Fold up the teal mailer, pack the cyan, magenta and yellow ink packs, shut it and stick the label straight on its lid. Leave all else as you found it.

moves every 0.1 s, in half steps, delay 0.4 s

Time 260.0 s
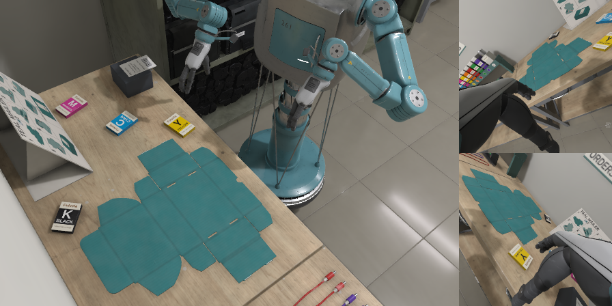C551 R487754535500600500442500419096t515488623i521606624m504606625e467731615 L569748493500600500558500581096t515512623i521394624m504394625e646732493

hold
B502502499
B508507495
B517513490
B526520485
B533526481
B539531477
B545535474
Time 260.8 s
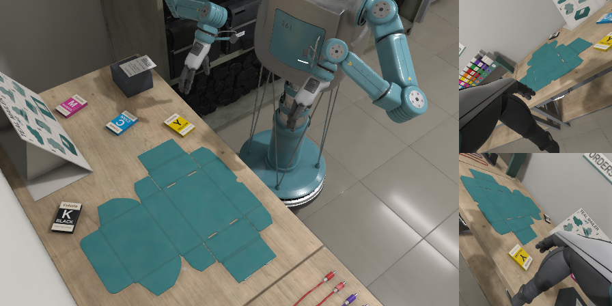C551 R486754533500600500441500419096t515488623i521606624m504606625e467731614 L568748491500600500559501581096t515512623i521394624m504394625e646732490

B549538471
B552540470
B553540469
B553540469
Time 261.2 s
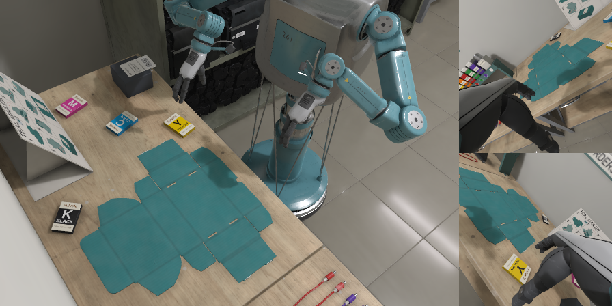C551 R483754520500600500436500423096t515488623i521606624m504606625e468731604 L562748473500600500564500577096t515512623i521394624m504394625e640732470

B551539470
B548537472
B543534474
B538530478
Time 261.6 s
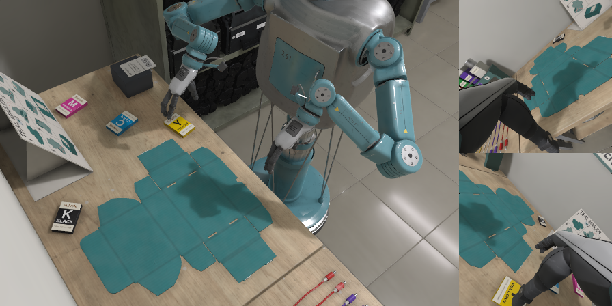C551 R475754502500600500429500429096t515488623i521606624m504606625e469731587 L550748447500600500571500570096t515512623i521394624m504394625e628732438

B531525482
B524519486
B516512490
B508506495
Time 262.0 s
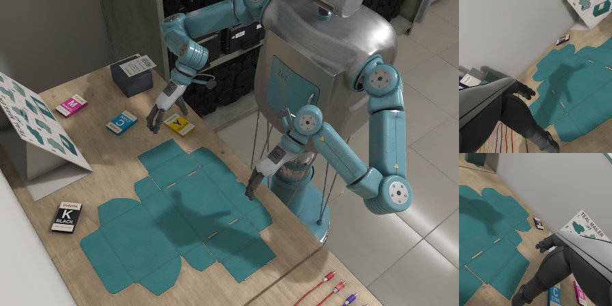C551 R468755486500600500424500436096t515488623i521606624m504606625e468731571 L537748425500600500577500564096t515512623i521394624m504394625e613732409

hold
hold
hold
hold
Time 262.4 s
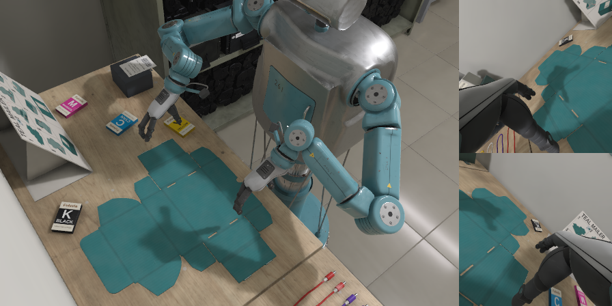C551 R463755479500600500421500439096t515488623i521606624m504606625e467731562 L530748415500600500579500561096t515512623i521394624m504394625e605732394

hold
Lm500503500
Li498500500m500520498
Li496500500m500547483
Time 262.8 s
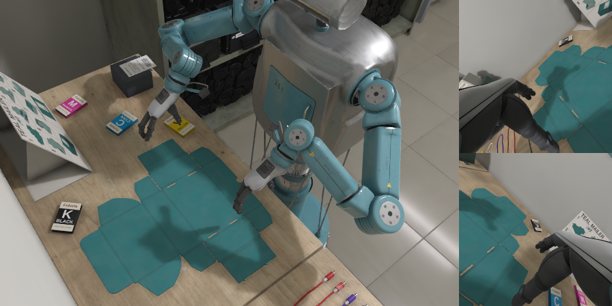C551 R463754479500600500421500439096t515488623i521606624m504606625e467731562 L531748416500600500579500561096t515512623i521394624m504394625e605732393

Li495500500m502555459
Lm502537455
Li498500500m502514469
hold
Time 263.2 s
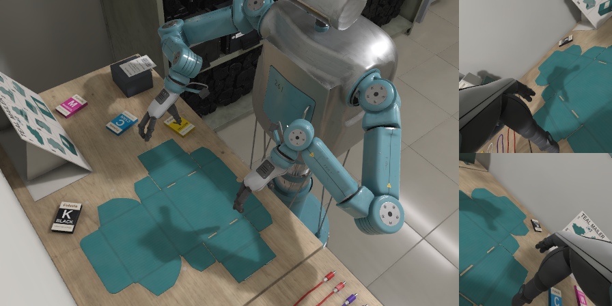C551 R463754479500600500421500439096t515488623i521606624m504606625e467731562 L530748416500600500579500561096t515512623i520394624m504409624e605732393

hold
hold
Rm500497500 Lm500500499
Ri498500500m500480498
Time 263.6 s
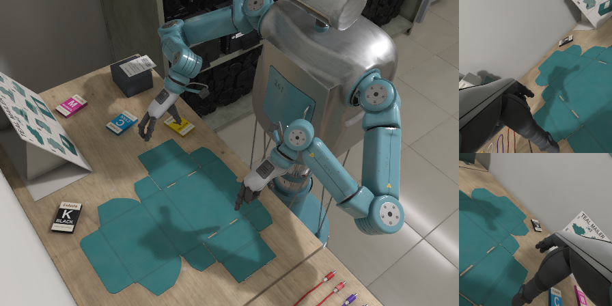C551 R463754479500600500421500439096t515488623i521606624m504606625e467731562 L530748416500600500579500561071t515512623i516395624m506456577e605732393

Ri496500500m500453483
Ri495500500m502445459
Rm502463455
Ri498500500m502486469
hold
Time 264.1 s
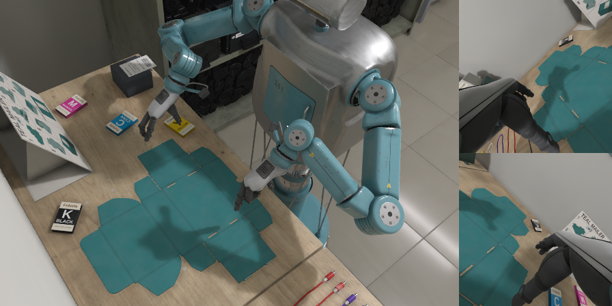C551 R463754479500600500421500439095t515488623i520606624m504591624e467731562 L530748416500600500579500561072t515512623i515394624m506457574e605732393

Rm500499496
Rt500501500i500499500
R496502495499490502500t500506501i500493501m500500499 L492502504500510500500
R492506487499474504500t500511501i500488501 L481506511500524500500
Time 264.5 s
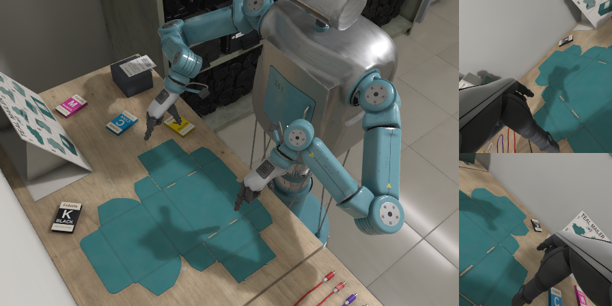C551 R463754479500600500421500439071t515488623i516605624m506544577e467731562 L530748416500600500579500561072t515512623i515394624m506457574e605732393

R488508482499466504500t500514500i500485497 L473510516500532500500
R486508481499464504500t500513496i500486491 L471512519500536500500
R486508481497464505500t500512489i500487483 L471512519500536500500
R488510482497464505500t500512484i500490487 L472510517500534500500
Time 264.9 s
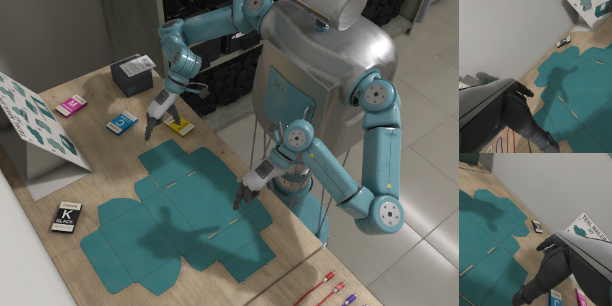C551 R463755478499600499424499435065t515492624i516600625m506543574e467731562 L529748416500600500582500557072t515512623i515394624m506457574e605732393

R488510482497464505500t500509487i500497493 L472510517502534501500
R488508482499464504500t500504493i500497498 L472510517502536501500
R488508482499462504500t500503497i500498499 L472510517500536500500
R486508481497462505500t500503499i500497499m500500499 L472510517499534502500
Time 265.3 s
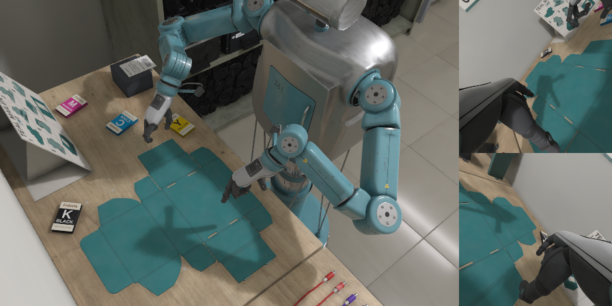C551 R460757474496600498444496417036t516510617i516579612m506543574e467730565 L523751420500600500594500535072t515512623i515394624m506457574e604733394

R486508481497464505500t500501500i500499500m500501500 L472510517499534502500
R488508482498464506500t500501500m500500501 L472510517500534500500
R489508481498464506500i500501500m500500501 L472510517500534500500
R488510482499464504500 L472510517502536501500
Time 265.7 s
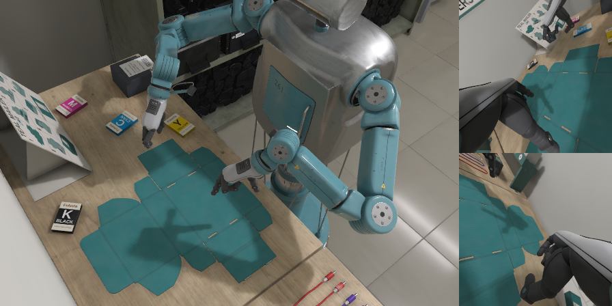C551 R457758470493600496469494405027t516517607i516575608m506543574e467729566 L517753424500600500600500510072t515512623i515394624m506457574e601733394

R486510481499464504500 L472510517502536501500
R486508481497462505500 L472512517500534500500
R488508482497462505500 L472512517500534500500
R487508484498464506500 L472510517500534500500
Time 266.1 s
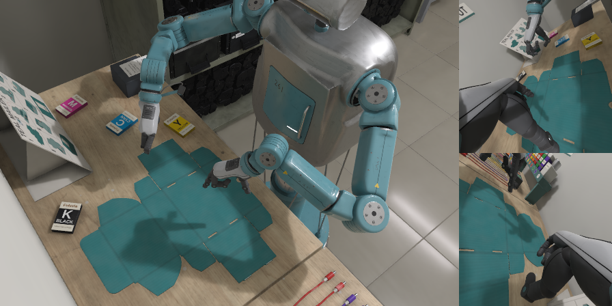C551 R455760466491599492495492400025t516519607i516575608m506544575e466729564 L511755427500600500599500485072t515512623i515394624m506457574e597734395

R488508482498464506500 L472510517500536500500
R486508481498464506500 L472510517500536500500
R485510483498462506500 L472510517500534500500
R488510482499464504500 L472510517500534500500
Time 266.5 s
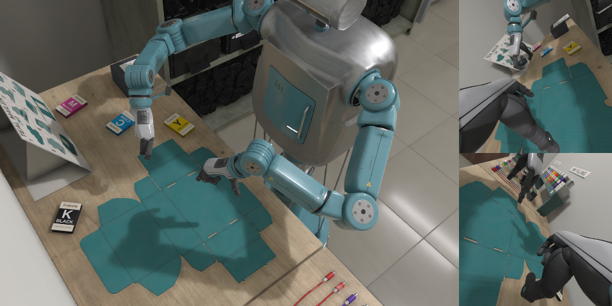C551 R452762462490599488522491403025t516519607i516575607m506544575e466729559 L505758431500600500592500460072t515512623i515394624m506457574e591734397

R492506487499474504500 L479506513500524500500
hold
hold
R500500500
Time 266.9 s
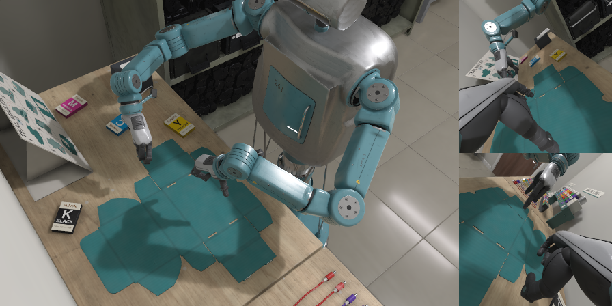C551 R449764458490598484547491412025t516519607i516575607m506544575e466728551 L499760435500600500579500438072t515512623i515394624m506457574e583734400

hold
R498508499 L499512497
R501532496 L499546497
R502556494500498500500e507516493 L502578497
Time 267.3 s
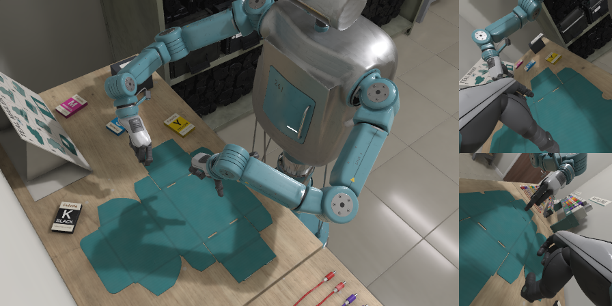C551 R448764457490598483554491416025t516519607i516575607m506544575e466728547 L497760436500600500574500432072t515512623i515394624m506457574e579733401

R503568492 L502590494
R501564491 L502588494
R503558492 L501576498
R501548496 L501562498
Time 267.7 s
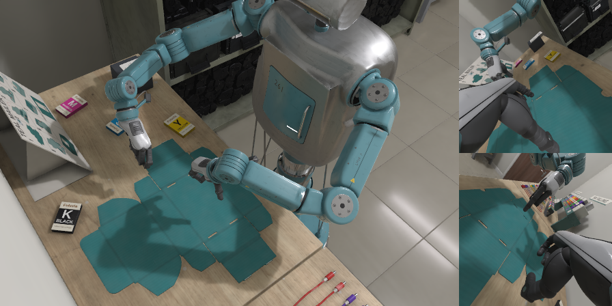C551 R448769456490598484554492416025t516519607i516575607m506544575e467729547 L497766435500600500574500432072t515512623i515394624m506457574e580735402

R501536498 L501548498
R500526500 L500534500
R500514500 L500518500
hold
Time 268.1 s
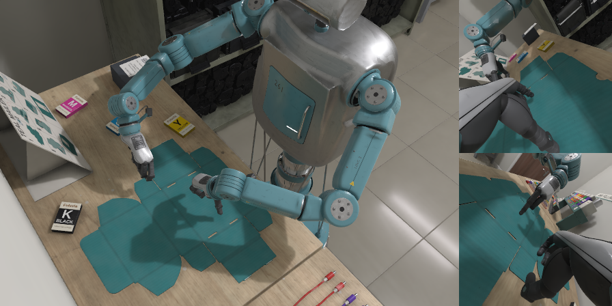C551 R449782455490598483555492417025t516519607i516575607m506544575e469733544 L498784434501600500574500432072t515512623i515394624m506457574e583742405

hold
R501512498 L501512498
R502524497 L501516498t500498501
R501530496 L501518498
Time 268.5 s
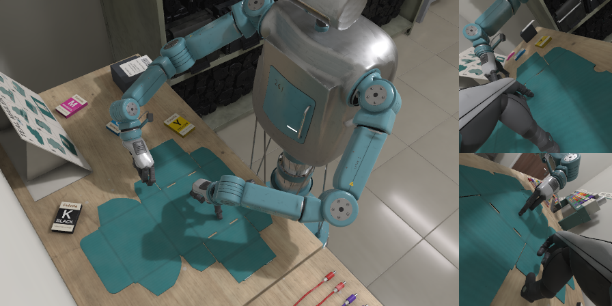C551 R449786455490598483555492417025t516519607i516575607m506544575e471736543 L498789434500600500574500432073t515513623i515395624m506457574e584745406

R501528496 L501522498
R499518497 Lt500497501
Lt499496502
hold
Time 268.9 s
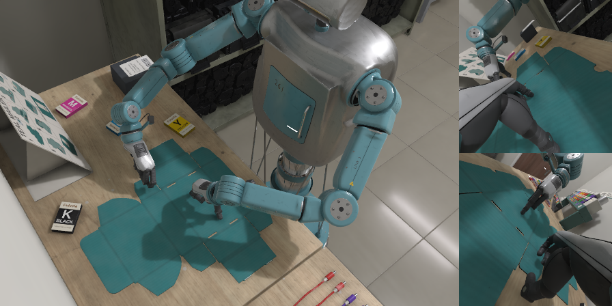C551 R449789454490598483555492417025t516519607i516575607m506544575e471737542 L497789434499600500574500432074t515514622i515395624m506457574e584745407

Lt499495502
Rt501499500 Lt499494502i499499500
hold
Lt499493502
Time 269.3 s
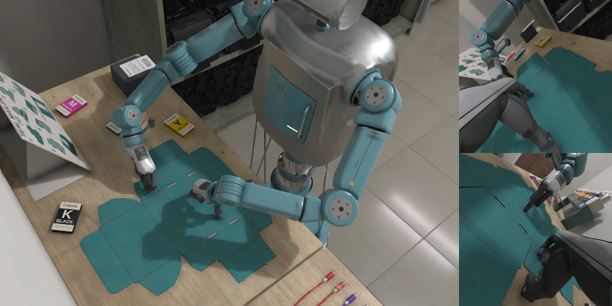C551 R449792454490598483555492417025t516519606i516575607m506544575e473738541 L497789434499600500574501432074t516515622i516395624m506457574e583745407

R495502497 Li499498499
Lt499493502
R497504498 Lt499492502
hold
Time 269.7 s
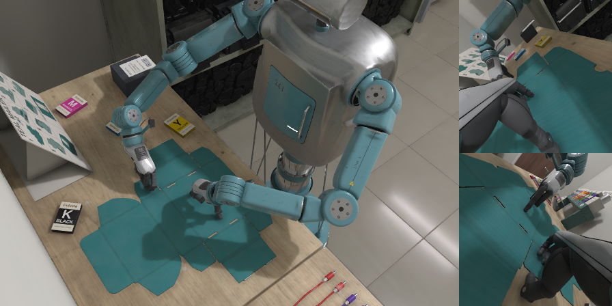C551 R449792454490598483555492417026t516518606i516575607m506544575e473738541 L497789434499600500574501432073t515514622i515395624m506457574e583745407

Rt499500500 Li500498499
Lt499491503
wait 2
Lt499490503i500497499
R501502496
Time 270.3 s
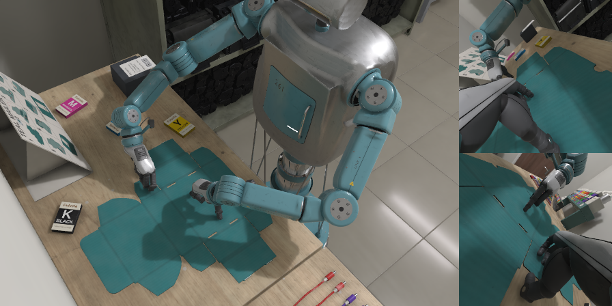C551 R449792454490598483555492417026t517518606i516575607m506544575e473738541 L497789434499600500574500432073t515514622i515395624m506457574e583745407

R505502489
R507494486
R505480489
R505466489
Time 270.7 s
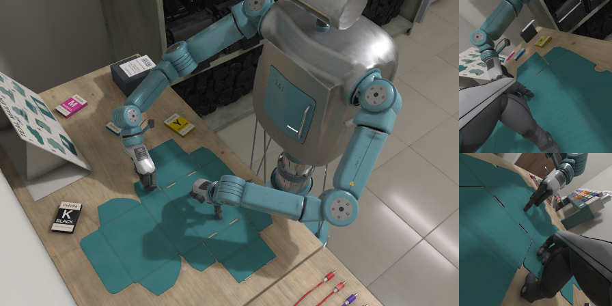C551 R449792454490598484555492417026t516518606i516575607m506544575e473738541 L497789434499600500574500432073t515513623i515395624m506457574e583745407

R509458482 Lt499490503
R518452469t500502499
R531446453
R549452434e501476460
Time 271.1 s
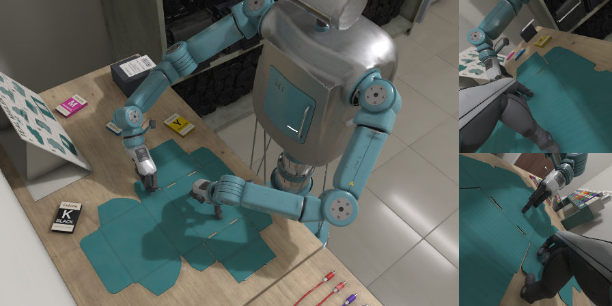C551 R450791452490598484555492417027t516517607i516575607m506544575e472738540 L497789434500600500574500432073t515513623i516394623m506457574e583745407

R563472420t501504499 Li501500500
R566510416
R556550427
R541572446 Lt499490503i500502501
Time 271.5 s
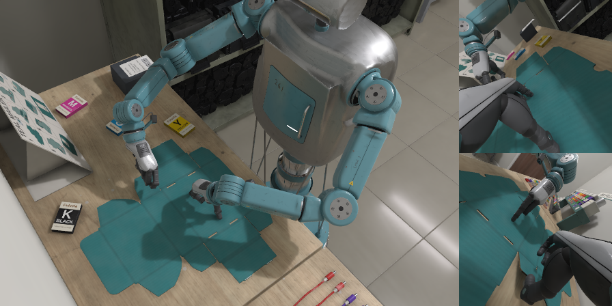C551 R453780448489598484554492416028t515516607i516575607m506544575e471734539 L497789434500600499574500433073t515513623i515393623m506457574e583745407

R527574460498500499500t501498500
R516556477t501498500
R505530489 Li501502501
R499508497t501498501
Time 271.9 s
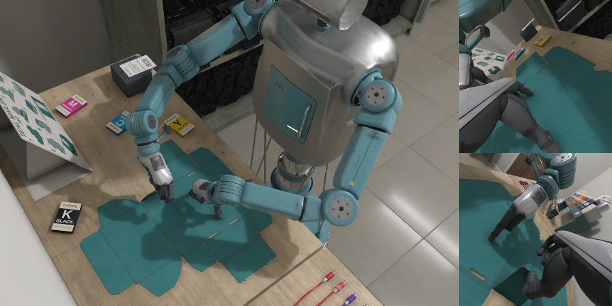C551 R466779432490598484555492417023t516522606i516575607m506544575e475732526 L497789434500600499574500433073t515512623i515392623m506457574e583744407

Rt501499501 Lt499489503i501503501
R489486509
R475456527t500499500
R462434547t499499500
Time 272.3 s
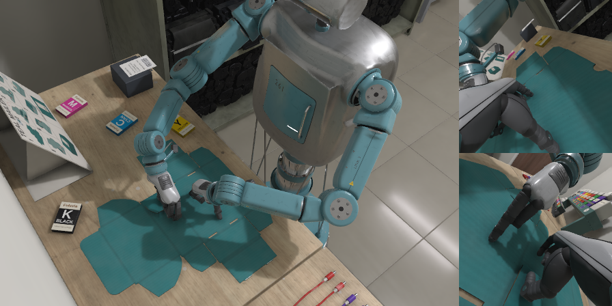C551 R470790427490598484555492417025t517519606i516575607m506544575e481736520 L497789434500600499574500433073t515513623i515393623m506457574e583745407

R454440561t499500500 Lt498489503i500504502
R455454571501500498500e461482565
R463466574503500495500e466484569
R479478578504500493500
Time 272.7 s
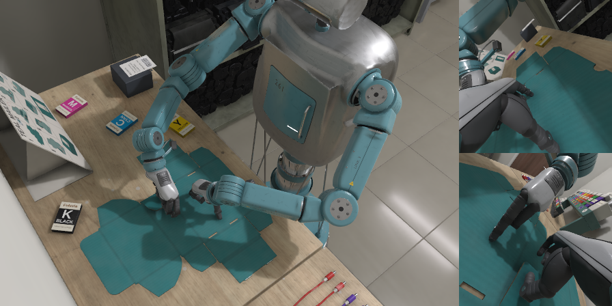C551 R468786429490598484555492417026t518518606i516575607m506544575e478735523 L497789434500600499574500433073t516513623i515393623m506457574e583745407

R498494578506498492500 L503522499501500498500t498488502i501503501
R519510580508498491500
R538522576508500491500
R552528570507500490500 Lt499487503
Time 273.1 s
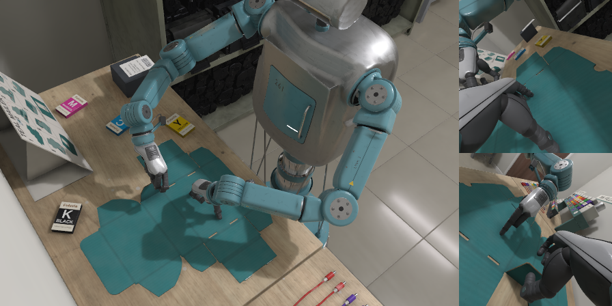C551 R460775444491598484555492417026t517518606i516575607m506544575e470732537 L497789434499600500574500433073t515513623i515394624m506457574e583745407

R562532566508500488500 Lt499487503
R566534563511500488500
R569534563509500489500
R568534564508500488500 Lt499486504
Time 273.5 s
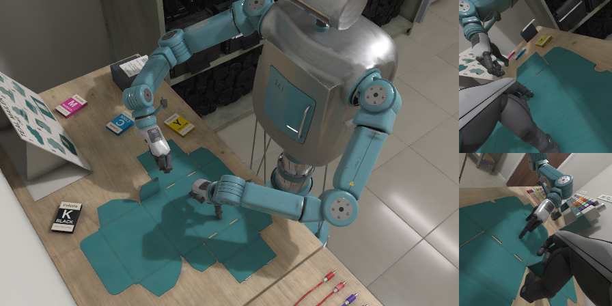C551 R464775461496599489555493417026t517518606i516575607m506544575e468734553 L497789434499600500574500433073t515513622i515395624m506457574e584745407

R568534564508500488500
R552526549507500490500e510498543
R525512524 Li501502501
R505504503
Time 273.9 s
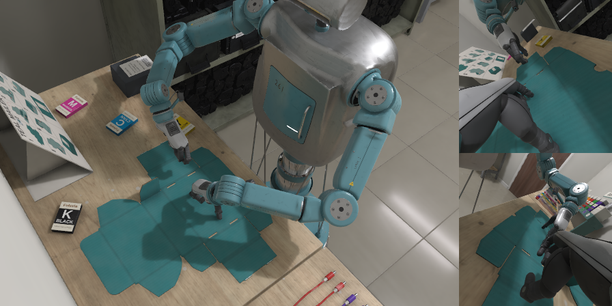C551 R478782475503600494554493416026t517518606i516575607m506544575e471737566 L497789434499600500574500433073t515513622i515395624m506457574e583745407

hold
Lt499486503
R497504498
R498524496
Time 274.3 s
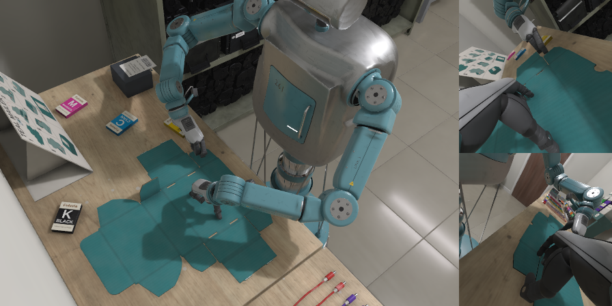C551 R489787485509600498553494416026t517518606i516575607m506544575e473737576 L497789434499600500574500433072t515513623i515395624m506457574e584745407

R499540494
R502532489500498500500
R508510484
R507488486
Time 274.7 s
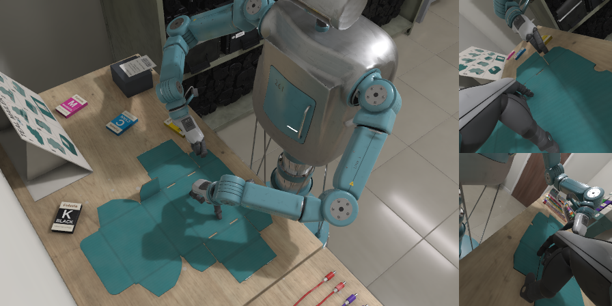C551 R489787485509600498553494416026t517518606i516575607m506544575e473737576 L497789434500600499574500433072t515512623i515394624m506457574e583745407

R504474491 Li501504501
R507462486
R514456478t499502499
R527448463
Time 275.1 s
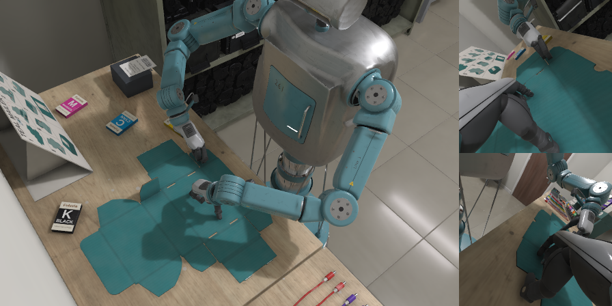C551 R490792483509600498554494416026t517518606i516575607m506544575e474740573 L497789434500600499574500433072t515512623i515394623m506457574e583745407

R540446447t499504498 Li501505502
R553460427t498505498
R564486415t498505498 Lt503487504
R562530419t498504499 Lt504487504
